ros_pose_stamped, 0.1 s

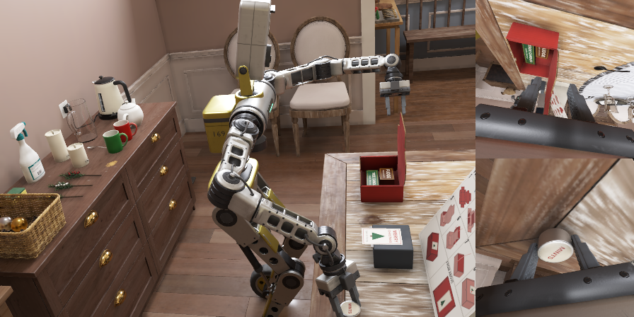R 369 -602 25, 25 -22 -94, 65 76 0, 55. L 561 235 218, 2 -67 -75, 100 -1 3, 44. Base. Camera 396 -1500 996, -25 85 -47, 97 20 -15
right_pose: {position: {x: 0.3694, y: -0.6023, z: 0.0246}, orientation: {x: 0.338, y: 0.925, z: -0.061, w: 0.160}}
right_gripper: {position: 0.0548}
left_pose: {position: {x: 0.5614, y: 0.2345, z: 0.2182}, orientation: {x: 0.668, y: 0.653, z: -0.242, w: 0.262}}
left_gripper: {position: 0.0444}
base: {forward: 0.0000, left: 0.0000, turn_left: 0.000}

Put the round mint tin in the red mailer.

right_pose: {position: {x: 0.3718, y: -0.5962, z: 0.0866}, orientation: {x: 0.337, y: 0.926, z: -0.060, w: 0.162}}
right_gripper: {position: 0.0508}
left_pose: {position: {x: 0.5612, y: 0.2347, z: 0.2184}, orientation: {x: 0.668, y: 0.653, z: -0.242, w: 0.263}}
base: {forward: 0.0000, left: 0.0000, turn_left: -0.001}
